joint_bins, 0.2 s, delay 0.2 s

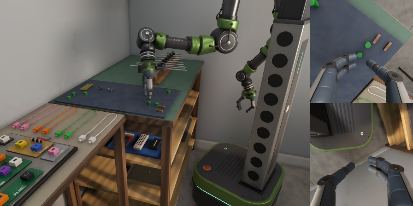R joints 0 -22 57 0 -69 0, 102 -221 554, 12 0 -99, 99 0 12, 30, tips 0 -24 146, 12 23 147, -12 23 147. L joints 48 -2 100 -40 -98 -94, 275 543 860, 0 0 -100, -77 64 0, 21, tips 0 19 145, 12 -19 147, -12 -18 147. Torso joints 705. Base. Camera -359 1245 1260, 59 -69 -42, -76 -65 0

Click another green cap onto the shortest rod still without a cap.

128 128 128 128 128 128 61 128 128 128 128 128 128 128 128 128 127 127 128 128 128 129 42 128 128 128 128 128 128 128 128 128 128 128 128 128
